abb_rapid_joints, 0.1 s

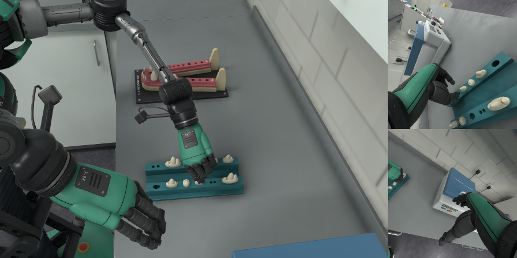R joints 69 70 -32 123 -105 98 -138, 427 -278 323, 0 0 -100, 100 0 0, 96, tips 15 -12 123, 21 106 124, 4 106 125, -13 107 122, -28 104 102. L joints 91 33 -102 90 88 -35 -31, 552 10 76, 34 5 -94, -16 99 -1, 11, tips 15 -29 125, 15 -65 126, 7 -43 74, -10 -41 66, -22 -39 59. Torso joints 330. Camera 537 -549 800, -1 70 -71, 100 4 3
T_ROB_R: MoveAbsJ [69.0,70.2,-31.9,123.1,-105.2,98.4,-137.8], vmax, fine, tool0;
T_ROB_R: g_MoveTo 96.0;
T_ROB_R: Set_thumb [14.9,-12.0,123.1];
T_ROB_R: Set_index [21.1,105.6,124.2];
T_ROB_R: Set_middle [3.9,106.3,125.3];
T_ROB_R: Set_ring [-12.5,106.7,121.6];
T_ROB_R: Set_little [-28.2,104.4,102.2];
T_ROB_L: MoveAbsJ [91.2,33.3,-102.2,89.8,88.5,-35.2,-30.7], vmax, fine, tool0;
T_ROB_L: g_MoveTo 10.6;
T_ROB_L: Set_thumb [15.0,-28.6,124.9];
T_ROB_L: Set_index [14.9,-65.1,125.7];
T_ROB_L: Set_middle [6.7,-43.1,74.0];
T_ROB_L: Set_ring [-9.9,-40.5,66.2];
T_ROB_L: Set_little [-21.6,-39.0,59.3];
Set_torso [329.6];

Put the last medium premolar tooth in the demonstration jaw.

T_ROB_L: MoveAbsJ [91.1,33.3,-102.4,89.9,88.2,-35.2,-30.7], vmax, fine, tool0;
T_ROB_L: g_MoveTo 10.9;
T_ROB_L: Set_thumb [15.0,-27.9,124.9];
T_ROB_L: Set_index [14.8,-65.0,125.7];
T_ROB_L: Set_middle [6.6,-43.2,74.1];
T_ROB_L: Set_ring [-9.9,-40.6,66.3];
T_ROB_L: Set_little [-21.1,-39.0,58.4];
